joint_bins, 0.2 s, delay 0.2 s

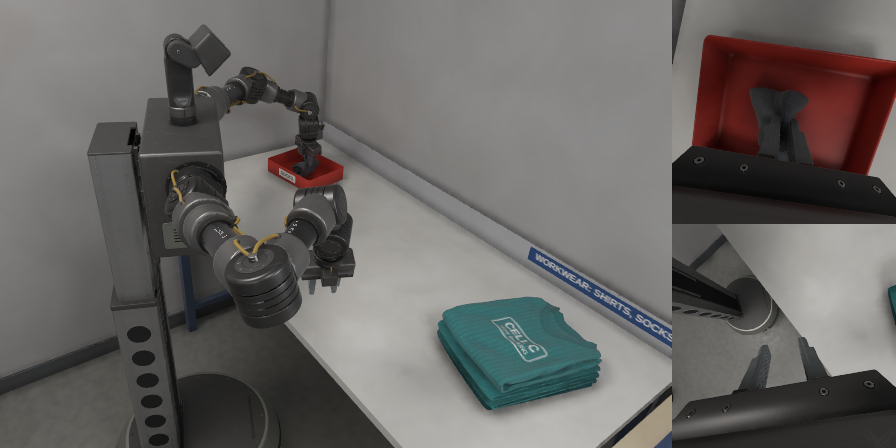R joints 130 76 -115 142 -72 24 73, 329 -340 271, 1 34 -94, 100 -5 0, 39. L joints 86 64 -112 66 -62 -12 -56, 497 703 71, 8 35 -93, 51 -82 -26, 12. Torso joints 790. Base. Camera 99 -1268 1046, 22 82 -53, 97 -23 6

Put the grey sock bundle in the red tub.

128 128 128 128 128 128 128 91 125 128 130 130 133 129 129 15 128 128 128 128
